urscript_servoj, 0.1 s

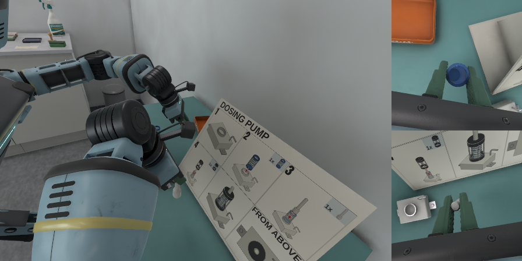R joints 125 42 -66 114 -108 96 58, 564 -170 166, 50 9 -86, 16 -99 -1, 11. L joints 133 26 -89 87 -106 71 45, 676 83 115, 51 -16 -85, -32 -95 -1, 29. Torso joints 264. Base. Camera 477 -435 515, 33 73 -60, 93 -35 9
servoj([2.1821, 0.7321, -1.1541, 1.9934, -1.8788, 1.6782, 1.0198]) # right
rq_move(230) # right
servoj([2.3294, 0.4536, -1.5542, 1.5137, -1.8480, 1.2465, 0.7890]) # left
rq_move(188) # left
set_torso([0.264])
set_base([0.000, 0.000, 0.0000])

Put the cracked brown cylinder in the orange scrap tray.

servoj([2.1831, 0.7322, -1.1530, 1.9937, -1.8777, 1.6788, 1.0200]) # right
rq_move(255) # right
servoj([2.3120, 0.4443, -1.5479, 1.3582, -1.8561, 1.2295, 0.7072]) # left
rq_move(255) # left
